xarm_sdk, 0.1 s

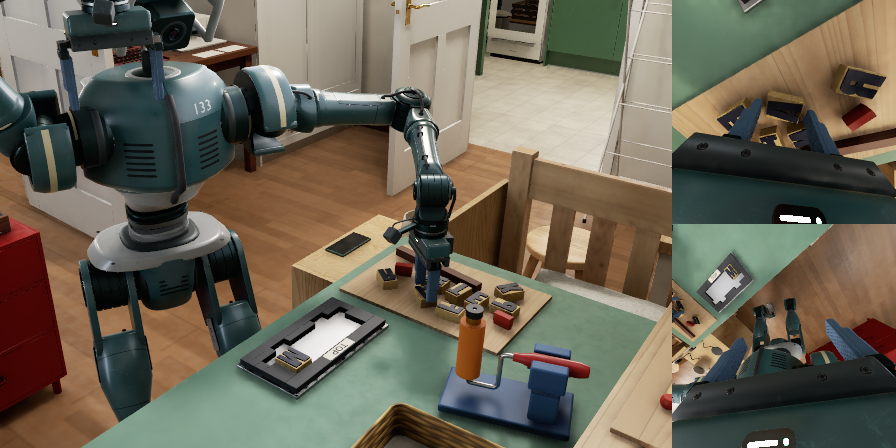R 318 -126 1328, 0 0 -100, 0 -100 0, 110. L 369 416 881, 1 0 -100, -96 27 -1, 60. Base. Camera 1369 -326 1627, -79 42 -44, 47 88 1
right.set_servo_cartesian([317.7, -125.8, 1328.2, -179.9, 0.0, 0.0])
right.set_gripper_position(850)
left.set_servo_cartesian([368.9, 416.0, 880.7, -179.2, 0.0, -105.5])
left.set_gripper_position(462)
base.move(0.0, 0.0, 0.0)

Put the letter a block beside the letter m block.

right.set_servo_cartesian([317.6, -125.8, 1328.3, -179.9, 0.0, 0.0])
left.set_servo_cartesian([369.1, 415.1, 874.3, -179.2, 0.1, -105.6])
base.move(-0.2, -0.2, 0.0)
